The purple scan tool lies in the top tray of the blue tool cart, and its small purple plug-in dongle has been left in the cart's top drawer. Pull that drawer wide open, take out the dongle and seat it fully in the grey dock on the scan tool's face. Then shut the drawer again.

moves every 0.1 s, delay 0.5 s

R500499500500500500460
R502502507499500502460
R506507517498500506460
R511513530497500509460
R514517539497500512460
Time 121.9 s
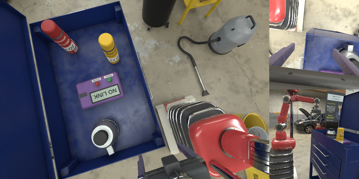C582 R522605208500600500404500471128

R515519544496500514460
R516519545496500514460
R516520546497500514461
R516520546497500514500
R516519546496500514500
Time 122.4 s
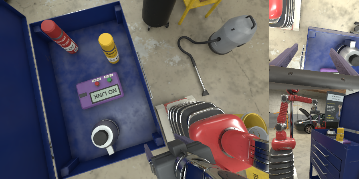C582 R525610217491600496405490471103

R516519546496500514500
R516520545497500514500
R515520545497501514500
R513522545496501514500
R510523546496500515500
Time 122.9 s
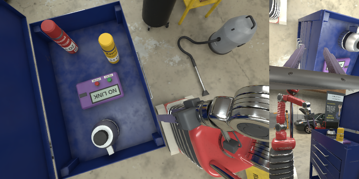C582 R533620241466593489411464473059

R506526545496500515500
R502527543496500516500
R497530541496500516500
R491533539496500516500
R484535534496501516500
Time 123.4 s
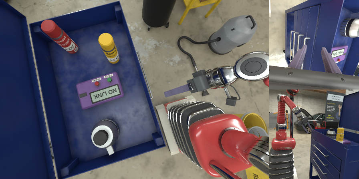C582 R541632265443580482423440478050

R478536529496501515500
R475537525496501514500
R474536523497500514500
R478530518497500512500
R483522513498501509500
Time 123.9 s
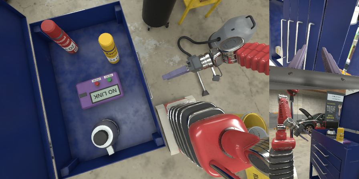C582 R539648287423559476444419483050

R489512507499501505500
R495504503
hold
hold
hold
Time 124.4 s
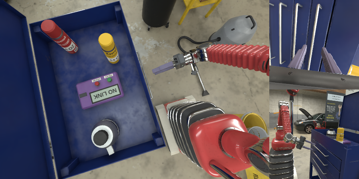C582 R528666299411537473464407489050

hold
hold
R500498499
hold
R500498499
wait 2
R491502497500500501486
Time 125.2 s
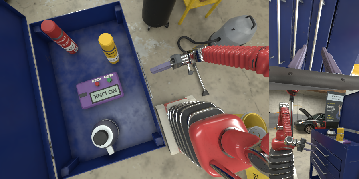C582 R526668300410535473467406490050

R482505494
R477508492
R476508492
R479507493
R483506494
R490503497
hold
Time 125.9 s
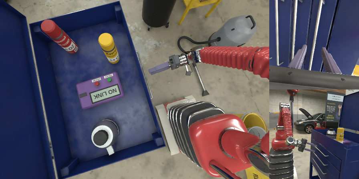C582 R522669299410534473468406490046

hold
R501498500500500500464
hold
hold
hold
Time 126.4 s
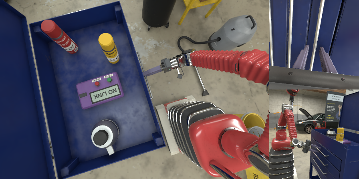C582 R512673296410534473468406490036

R500499499
hold
hold
hold
hold
hold
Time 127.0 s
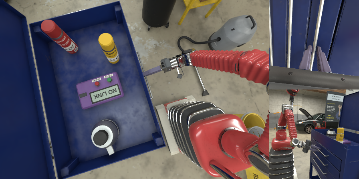C582 R513673296410534473468406490013

R511498503
R524498507
R538498511
R545498513
R549498515
R551499515
R551499515
R550499515
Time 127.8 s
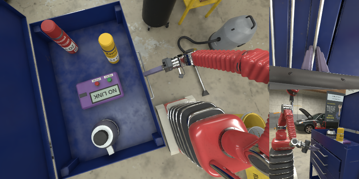C582 R516673297410534473467406490010

R550499515
R550499515
R550499515
R549499514
R550499514
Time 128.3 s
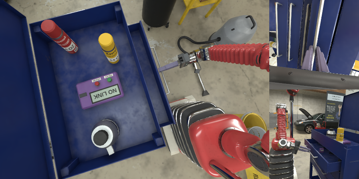C582 R541673305410534473468406490010

R549499514
R546499513
R540499512
R531499509
R522499506
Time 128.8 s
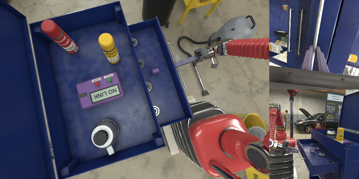C582 R567673313410533473468406491010

R512499503
hold
R500499500501500499500
hold
hold
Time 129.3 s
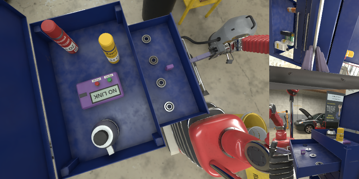C582 R589673319410533473468406491010

R500498500500500500526
hold
hold
hold
hold
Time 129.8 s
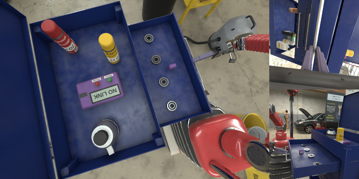C582 R592673320410534473467406490010

R500499499
hold
hold
hold
hold
R511493503501500500500
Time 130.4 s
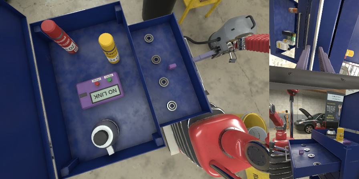C582 R592673320410534473467406490032

R522486506503499500524
R522477506508495500500
R513472503513492500500
R506470500516490501500
R502470498516490501500
R499472498516489500500
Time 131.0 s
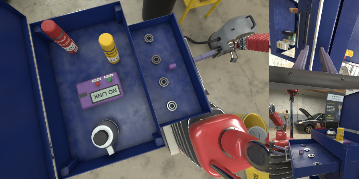C582 R595671321410534473467406489036

R498474498516489500500
R495479497516490501500
R492483496517490501500
R489487495517490500500
R487490495516490500500
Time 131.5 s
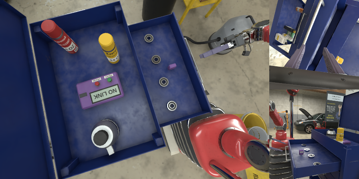C582 R600657322414541469471412462060

R484494494516490501500
R483497494516489501500
R480501493516489500500
R479503493516490500500
R477505493517490501500
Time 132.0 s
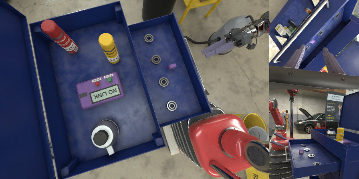C582 R596649320420551468481428433060

R476507493517490501500
R475509492516490501500
R474509492516491500500
R474509492516491500500
R474508492517490501500
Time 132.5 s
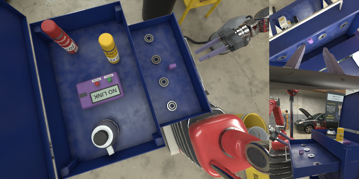C582 R586649317426559469497451413060

R475509493516490501500
R477507494515491500500
R481506495512493500500
R487504496509495500500
R493502497
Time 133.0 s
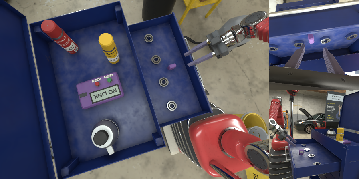C582 R573654313430567475514478403060

hold
hold
hold
R496509500500500501488
R492519500500499501500
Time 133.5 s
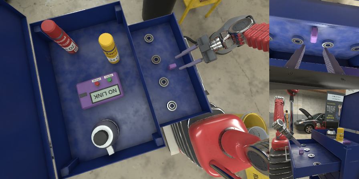C582 R563658310433572481527499404060

R491525500500499500500
R491523500
R493520499
R495516499
R497513500
R498512499500499500500
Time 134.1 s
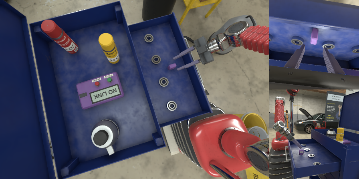C582 R561662310433571480528500404060

R499508499
hold
hold
R501499500501500500460
R501499500501500500460
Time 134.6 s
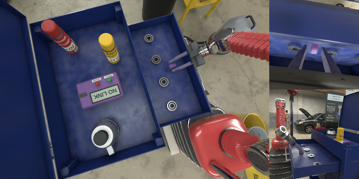C582 R558673310433572480528500404048

R500499500500500500460
hold
hold
R500498499500500500460
hold
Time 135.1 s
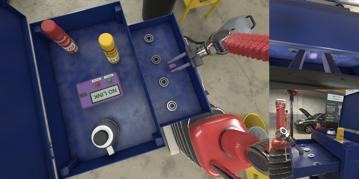C582 R558675310433572480529500404048

hold
hold
hold
hold
hold
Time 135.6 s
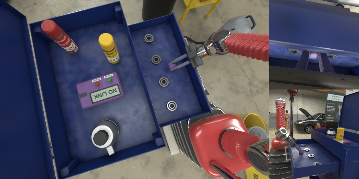C582 R558675310433572480529500404024

R500486500
R500472500
R499460499
R496456497
R489455495
R480455492
R473456489
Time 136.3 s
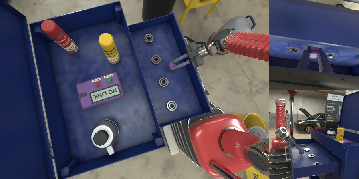C582 R557672310433572480529500404024

R469456487
R466457487
R466457487
R465458486
R465459485
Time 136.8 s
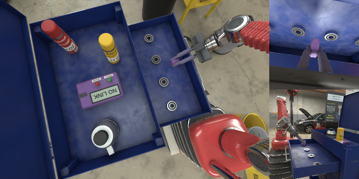C582 R552649308434572480529500404024

R462462485
R460466485
R456471483500499500500
R454476482
R451483481
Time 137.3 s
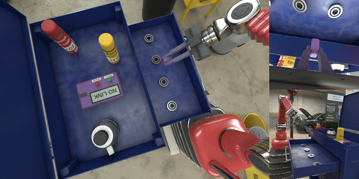C582 R534628301434572480529500404024

R450489481
R449496480
R449501480
R449505480
R450507481
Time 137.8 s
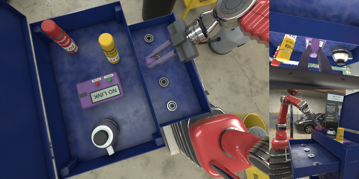C582 R511613292434573479530500405024

R450509481
R450509481500499501500
R449509480
R450509481
R450510481
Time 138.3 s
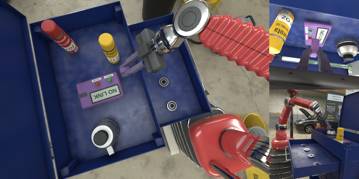C582 R484613282435573479530499405024

R450512481
R451516481
R453520482
R457524484
R462526486
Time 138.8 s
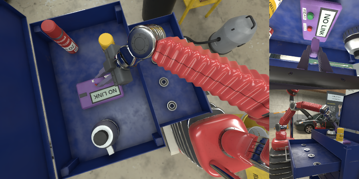C582 R458619272435573478531499405024

R470522489
R479516492
R489507496
R497502498500500501500
hold
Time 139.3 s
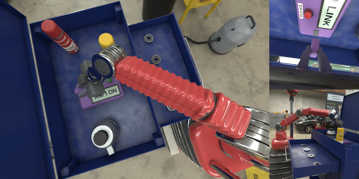C582 R434629263435573478531499405024

hold
R500498501
hold
R501503500
R502512500
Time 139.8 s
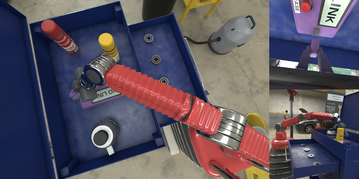C582 R426636260434572478531500405024

R502516501
R501514501
R501510500
R501509500
R501508500
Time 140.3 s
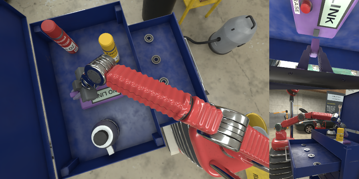C582 R427637260434572478531500405024

R500508500
R500507500
hold
R500506500
R500502500
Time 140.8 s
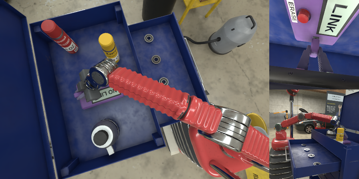C582 R427644261434572478531500405024

R500499500
R500497500
R499495500
R500493500
R500492499
R501492500
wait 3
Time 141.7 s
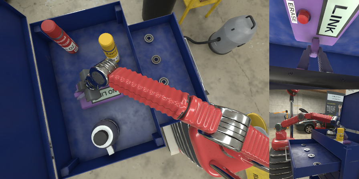C582 R427644261434572478531500405024

R501500500
R501503500
R501506499
R501505499500500500522
R501504500
hold
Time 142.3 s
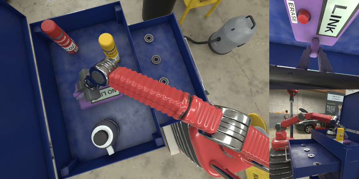C582 R427643261433571478531500405024

hold
R500501499500500501500
hold
hold
R500499500
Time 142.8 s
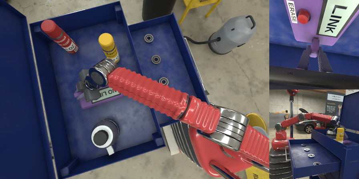C582 R427644261434572478531500405025

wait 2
R504486501
R510472503
R520460507498501500500
R530460510496502500500
R540464513493504500500
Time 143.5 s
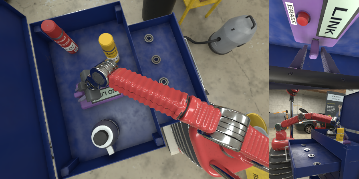C582 R427645261434572478531500405046

R547474515491506499500
R550480517490506499500
R551481517490506499500
R552482517489506499500
R552482517489506498500
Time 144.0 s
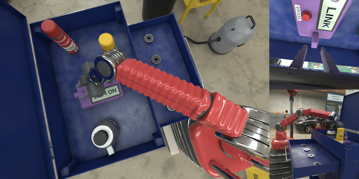C582 R437630264433571477529497404046

R552484518489506498500
R551486518489507499500
R552490518489507499500
R553493518489506499495
R553497518489506499500
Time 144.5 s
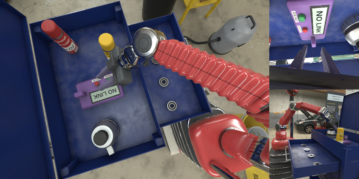C582 R463620273430566473517478404046

R553501518488507499500
R553505518488507498500
R552509519489506498500
R551512518489506499500
R551516518489506499500
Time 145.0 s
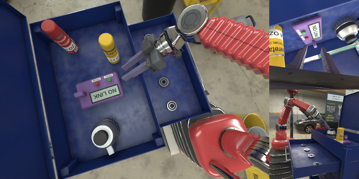C582 R490614283427561469505460409046

R550517518489507499500
R550518518490506499500
R550518517490506499500
R550519518489506499500
R550519518489507499500
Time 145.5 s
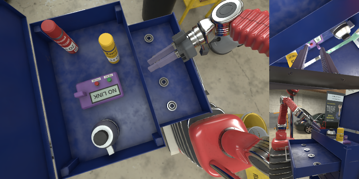C582 R518619292423555466494442419041

R550518518489507498500
R549517517490506499500
R549518518490506499500
R550519518489506499500
R550518518489507499500
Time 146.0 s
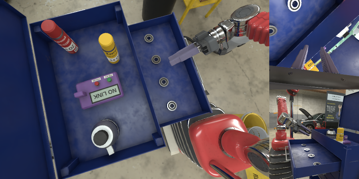C582 R544629302420549466484427433041

R550518518489507499500
R550517518490506499500
R549519518490506499500
R548520517489507499500
R545526516488507499500
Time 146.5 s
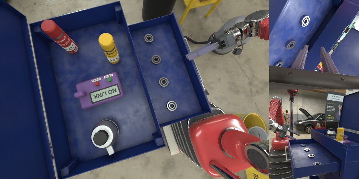C582 R570639311416543467476416451041

R538533514488508499500
R520541509489507499500
R503544503491506499500
R490536497494504499500
R486522495
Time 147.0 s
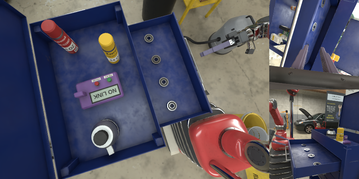C582 R596649320412538470470409472041

R489510496
hold
hold
R500498500
R498499499
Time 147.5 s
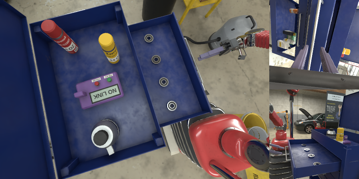C582 R601669322410534473468406490041

R491502497
R482505494
R476506492
R474505492
R470503491
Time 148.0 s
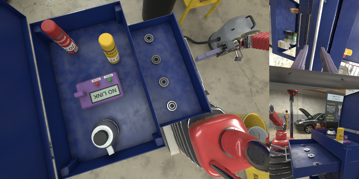C582 R599670322410534473467406490041

R464501489
R456500486500500500500
R452500485
R450500484
R451499485
